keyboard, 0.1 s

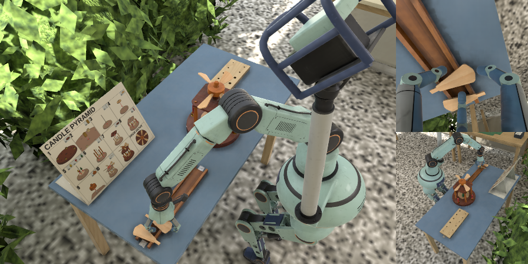R -117 1151 540, 1 100 0, -1 0 -100, 65, tips 0 -41 146, 35 20 147, -35 20 147. Base. Camera 1186, 1 76 65, 100 -1 0

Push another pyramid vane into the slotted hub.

> f4
